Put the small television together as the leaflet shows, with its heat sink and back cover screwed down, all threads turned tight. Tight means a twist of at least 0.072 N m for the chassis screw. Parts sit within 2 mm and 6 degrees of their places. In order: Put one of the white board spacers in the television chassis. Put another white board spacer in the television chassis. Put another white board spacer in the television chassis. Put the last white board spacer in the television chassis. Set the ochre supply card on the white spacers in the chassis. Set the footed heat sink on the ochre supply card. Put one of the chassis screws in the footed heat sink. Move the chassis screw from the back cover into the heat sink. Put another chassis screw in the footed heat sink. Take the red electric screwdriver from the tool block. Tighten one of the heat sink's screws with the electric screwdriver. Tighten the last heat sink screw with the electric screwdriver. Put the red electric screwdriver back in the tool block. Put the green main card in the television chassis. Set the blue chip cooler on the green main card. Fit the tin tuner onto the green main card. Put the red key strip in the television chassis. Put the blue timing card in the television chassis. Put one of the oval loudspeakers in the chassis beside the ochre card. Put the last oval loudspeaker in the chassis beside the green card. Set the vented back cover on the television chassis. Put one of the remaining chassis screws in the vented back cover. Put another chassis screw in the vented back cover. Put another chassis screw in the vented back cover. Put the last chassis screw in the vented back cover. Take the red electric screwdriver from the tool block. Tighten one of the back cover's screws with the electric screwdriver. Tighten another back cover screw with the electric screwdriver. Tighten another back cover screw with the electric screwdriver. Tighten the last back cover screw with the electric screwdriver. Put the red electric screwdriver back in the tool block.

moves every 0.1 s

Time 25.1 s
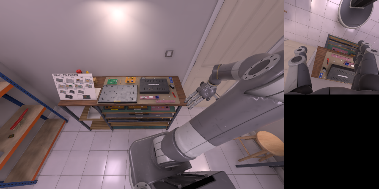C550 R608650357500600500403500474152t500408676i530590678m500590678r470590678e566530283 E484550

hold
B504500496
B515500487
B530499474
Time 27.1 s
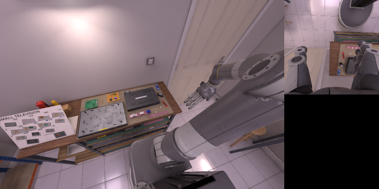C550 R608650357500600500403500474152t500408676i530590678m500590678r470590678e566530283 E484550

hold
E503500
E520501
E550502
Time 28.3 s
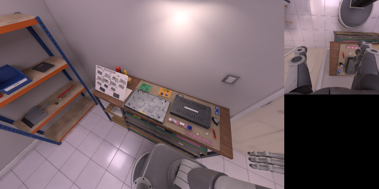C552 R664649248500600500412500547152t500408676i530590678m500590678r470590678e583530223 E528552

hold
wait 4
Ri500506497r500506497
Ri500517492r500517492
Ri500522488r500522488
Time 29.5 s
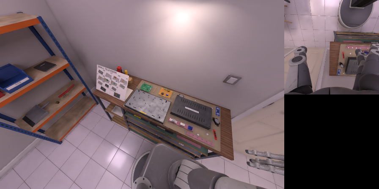C552 R664649247500600500412500548152t500407676i530621660m500590678r470621660e582530222 E528552

hold
Ri500505496r500505496
Re499499505
Ri500504496r500504496e499498510
Ri500501499r500501499e498497512
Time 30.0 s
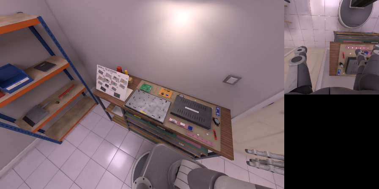C552 R664649247500600500412500548152t500407676i530625657m500590678r470625657e582529225 E528552

Re499497512
Re499498511
hold
Re499499506
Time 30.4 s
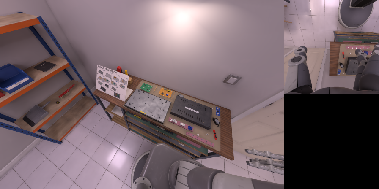C552 R664649247500600500412500548152t500407676i530625657m500590678r470625657e582528228 E528552

hold
hold
hold
R491494507t500506500m500494500
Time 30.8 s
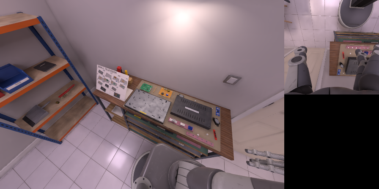C552 R664649247500600500412500548152t500407676i530625657m500590678r470625657e582528230 E528552

R481488515500501500500t500512500m500488500
R472486525m500489500
R467487533500501500500t500510499m500490499
R464490540500502500500t500508499m500490499
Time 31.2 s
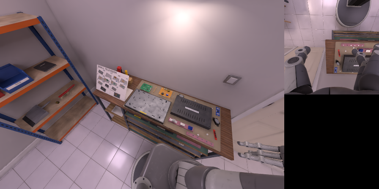C552 R653644257501600500413501549135t500419676i530625657m500577678r470625657e570524236 E528552

R462493544500502501500t500507500m500489500
R460496547500502501500t500507500m500488500
R461498548500502501500t500507500m500488500
R462499549501502501500t500507500m500488500
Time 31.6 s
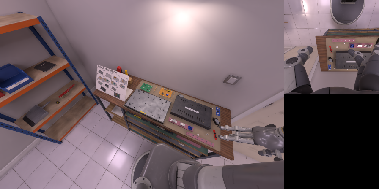C552 R636642278501600499415501552112t500428676i530625657m500563678r470625657e558522243 E528552

R462500548501502501500t500508500m500488500
R461500546501503501500t500508500m500488500
R459500545501503500500t500509500m500489499
R456500543501502500500t500509500m500495500
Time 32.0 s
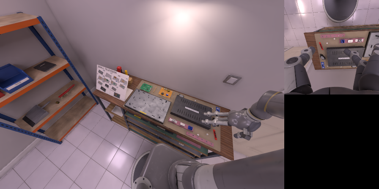C552 R618642298501600500417501556090t500436676i530625657m500549678r470625657e551521246 E528552

R453500540500502501500t500510500m500496499
R451500536500503501500t500510499
R449500533501503501500t500510499e483500504
R447500530501502501500t500505499e480501504
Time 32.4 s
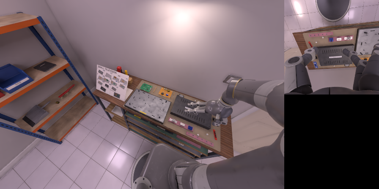C552 R596642315501600499419501559076t500446676i530625657m500546677r470625657e545521248 E528552

R446500527501502501500t500505500i500497502m500488498r500497502e483501502
R444500526501503501500i500499500m500499500r500499500e488501500
R445500524t500507500i500498501m500492499r500498501e494500500
R451503522501502501500t500514499i500495504m500486497r500495504e506500502
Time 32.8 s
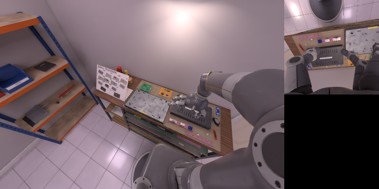C552 R572642326501600499422501562066t500451676i530623658m500541676r470623658e539522249 E528552

R457505520501502501500t500501499i500502499m500505500r500502499
R463506519i500502499r500502499
R468510516500501501500i500504497r500504497e555503512
R473514515e552508520
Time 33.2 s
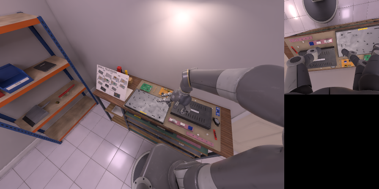C552 R555645334501600499423501564067t500454675i530624657m500544676r470624657e555522252 E528552

R473515515501501501500e545511525
R473519515501502501500e542515531
R474527515e541521541
R476533515501501500500e532524544
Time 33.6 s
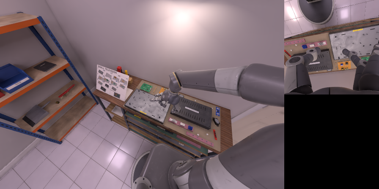C552 R543654341500600499425501566070t500452675i530625657m500545676r470625657e575529267 E528552

R480534513501501500500
R485530509
R490524507501501501500
R495517505
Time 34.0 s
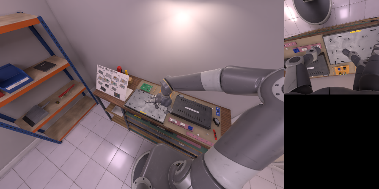C552 R536667346500600499426501567070t500452675i530625657m500546676r470625657e580537282 E528552

hold
hold
R500499499
hold
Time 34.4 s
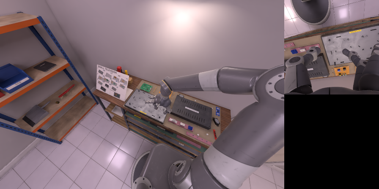C552 R536669346500600500426500567070t500452675i530625657m500546676r470625657e580538284 E528552

hold
hold
hold
hold
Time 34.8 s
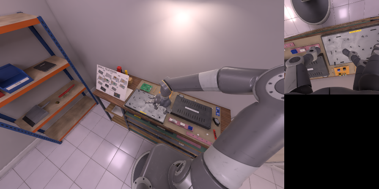C552 R535669346500600500426500567070t500452675i530625657m500546676r470625657e580538283 E528552

hold
B508500500
B520500500
B527500505
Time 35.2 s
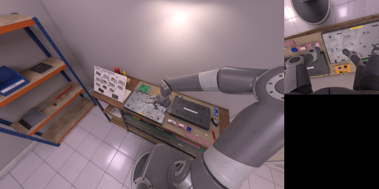C552 R536669346500600500426500567070t500452675i530625657m500546676r470625657e579538282 E528552

B523501510
hold
hold
hold
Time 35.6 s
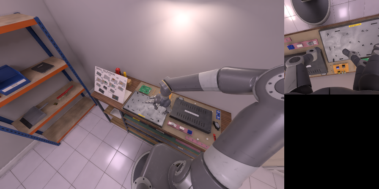C552 R536669347500600500426500567070t500452675i530625657m500546676r470625657e581538284 E528552

hold
hold
hold
hold
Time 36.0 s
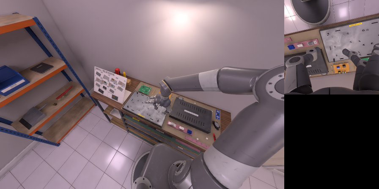C552 R536669346500600500426500567070t500452675i530625657m500546676r470625657e580538284 E528552

hold
hold
hold
R510495494500499500500t500504494m500495492 B500500500
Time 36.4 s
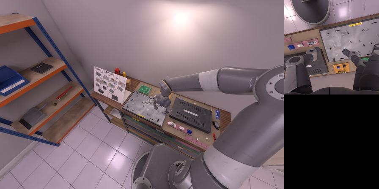C552 R536669346500600500426500567070t500452675i530625657m500545676r470625657e580538283 E528552

R521491488500498500500t500509489m500488484
R531488482501497501500t500511484m500488485
R538488478501495501500t500511487m500489490e496483460
R545490474500494501500m500490497e480478457
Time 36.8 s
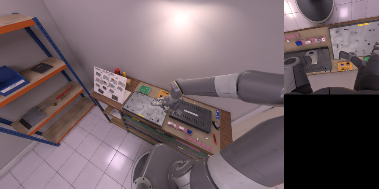C552 R550664338498600501421498562042t500465660i530625657m500531660r470625657e580532269 E528552

R549492472500494501500m500488499e469478460
R552494471500493501500t500502499m500490500e465482466
R553496470500492501500t500503501m500495500e467488475
R552500470500491501500t500505502m500497500e481493483
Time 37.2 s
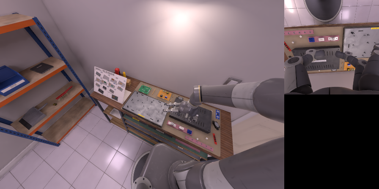C552 R574662324496600502415496553028t500469657i530625657m500521660r470625657e566524254 E528552

R552503471501491501500t500506501e498498487
R551511472501491501500t500505500
R549519472500491501500t500505500
R544529474500491500500t500504500
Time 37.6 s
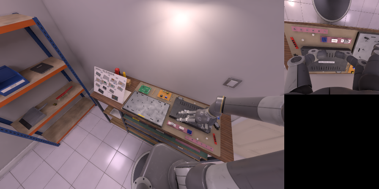C552 R593667313493600503410493542022t500474658i530625657m500520660r470625657e572525249 E528552

R539538478500491500500t500501500
R532546482500491501500t500502499i500498502m500495498r500498502
R526551486500492500500t500502500i500499500m500500501r500499500
R520550489500493500500t500502499i500499501m500497499r500499501
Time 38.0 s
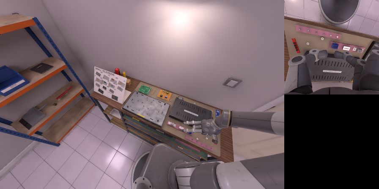C552 R609689304490600503405490529017t500477658i530623659m500518660r470623659e596535250 E528552

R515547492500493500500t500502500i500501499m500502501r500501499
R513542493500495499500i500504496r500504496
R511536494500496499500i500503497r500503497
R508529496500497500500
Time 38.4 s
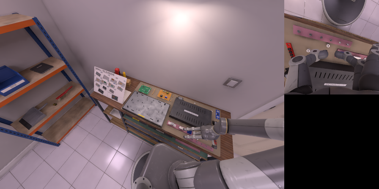C552 R615706300489599502403489522017t500478658i530622659m500519660r470622659e611547256 E528552

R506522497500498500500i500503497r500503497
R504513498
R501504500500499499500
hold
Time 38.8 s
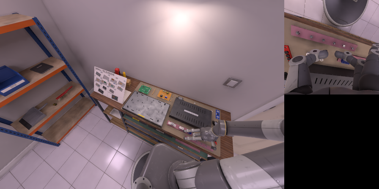C552 R616711299490599502403489520017t500478658i530622659m500519660r470622659e615552259 E528552

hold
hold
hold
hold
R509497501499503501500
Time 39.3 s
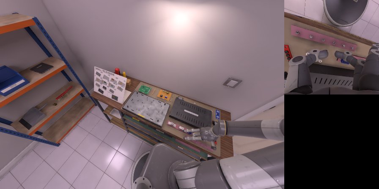C552 R616711299490599502403490520017t500478658i530622659m500519660r470622659e615552259 E528552

R519494502497505502500
R526495502495507504500
R528498502493509504500
R528500503493509504500
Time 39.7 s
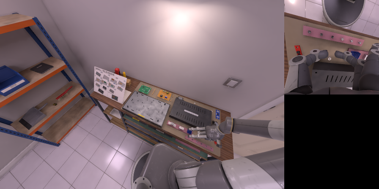C552 R626709300485599496406487531017t500478658i530622659m500519660r470622659e619556256 E528552

R526503502494509504500
R523505501496507503500
R518505501497504502500
R509503501498502501500
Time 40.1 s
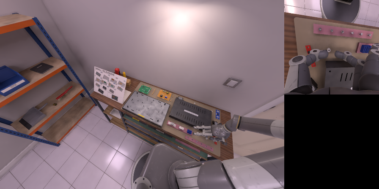C552 R635710301479598492410485541017t500478658i530622659m500519660r470622659e624562257 E528552

hold
hold
hold
hold
hold
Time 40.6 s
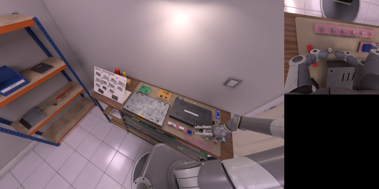C552 R637711301479597491411485542017t500478658i530622659m500519660r470622659e624563257 E528552

hold
R500505500
R500510500
R500512500
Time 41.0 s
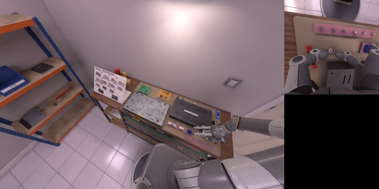C552 R637714301479597491411485542017t500478658i530622659m500519660r470622659e625564258 E528552

R500510501
R500508500
R500506500
hold
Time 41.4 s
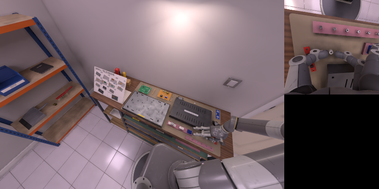C552 R637717301479597491411485542017t500478658i530622659m500519660r470622659e627567259 E528552

hold
hold
Rt500505500i500502498m500495500r500502498
hold
Rm500495500
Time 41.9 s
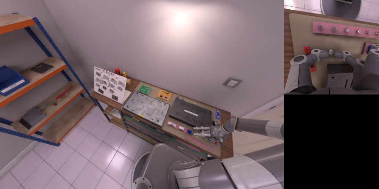C552 R637717301479597491411485542010t500482658i530621660m500515660r470621660e627567259 E528552

Rt500504500i500503497m500495500r500503497
Rt500503500m500495500
Rt500503500m500495500
Rt500499500m500499500
